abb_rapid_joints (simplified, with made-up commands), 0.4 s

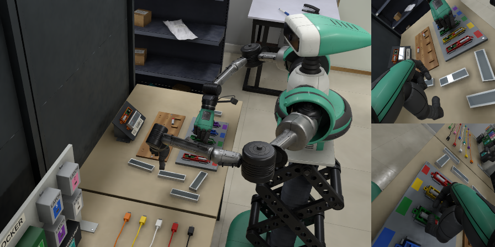R joints 76 40 -89 111 85 -50 -24, 385 17 864, 1 0 -100, 1 100 0, 6, tips 17 31 109, 18 61 108, 6 43 74, -10 41 65, -21 39 60. L joints 98 70 -98 88 126 -69 -71, 492 311 958, 0 0 -100, -17 98 0, 25, tips 16 -19 106, 16 -74 108, 7 -44 74, -10 -40 66, -21 -39 59. Torso joints 265. Base. Camera 194 1429 1946, 16 -80 -57, -97 -24 6
T_ROB_R: MoveAbsJ [75.6,40.1,-88.7,110.7,85.0,-49.9,-23.9], v10, fine, tool0;
T_ROB_R: g_MoveTo 6.3;
T_ROB_R: Set_thumb [17.4,30.8,108.6];
T_ROB_R: Set_index [18.0,61.2,107.7];
T_ROB_R: Set_middle [6.4,43.1,73.9];
T_ROB_R: Set_ring [-10.0,40.7,65.3];
T_ROB_R: Set_little [-21.2,38.9,59.5];
T_ROB_L: MoveAbsJ [97.9,70.0,-97.6,87.6,125.7,-69.2,-70.8], v10, fine, tool0;
T_ROB_L: g_MoveTo 24.7;
T_ROB_L: Set_thumb [16.3,-19.4,106.5];
T_ROB_L: Set_index [16.3,-74.4,107.9];
T_ROB_L: Set_middle [6.6,-43.7,73.9];
T_ROB_L: Set_ring [-9.6,-40.3,65.5];
T_ROB_L: Set_little [-21.0,-38.8,59.3];
Set_torso [264.7];
Set_base [0.0,0.0,0.0];

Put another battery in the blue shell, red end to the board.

T_ROB_R: MoveAbsJ [75.7,40.2,-88.4,110.9,85.4,-50.1,-24.0], v10, fine, tool0;
T_ROB_R: g_MoveTo 4.6;
T_ROB_R: Set_thumb [17.4,33.1,106.3];
T_ROB_R: Set_index [18.0,61.1,107.6];
T_ROB_R: Set_middle [6.4,43.2,74.2];
T_ROB_R: Set_ring [-10.1,40.7,65.4];
T_ROB_R: Set_little [-21.4,39.2,58.8];
T_ROB_L: g_MoveTo 25.2;
T_ROB_L: Set_thumb [16.4,-18.8,106.8];
T_ROB_L: Set_index [15.9,-74.5,107.8];
T_ROB_L: Set_middle [6.6,-43.7,74.0];
T_ROB_L: Set_ring [-9.7,-40.5,65.6];
T_ROB_L: Set_little [-20.7,-38.8,59.3];
Set_base [-0.1,-0.3,0.0];
